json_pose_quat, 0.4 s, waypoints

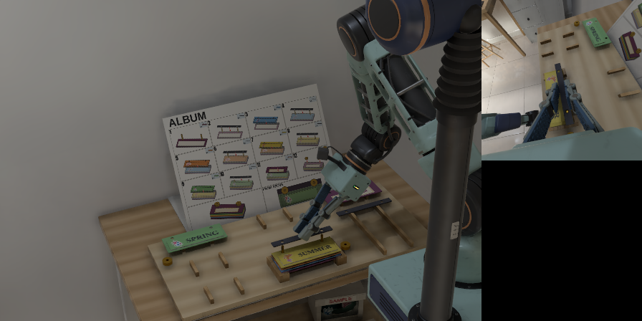R 415 150 102, -1 68 -73, 100 2 0, 15. Base. Camera -927 765 1214, 80 -28 -53, -36 -93 -5
{"arm": {"position": [0.415, 0.150, 0.102], "rotation": [0.261, -0.654, -0.663, -0.254], "gripper": 0.015}, "base": [0.000, 0.000, 0.000]}

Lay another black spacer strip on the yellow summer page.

{"arm": {"position": [0.415, 0.150, 0.090], "gripper": 0.000}}
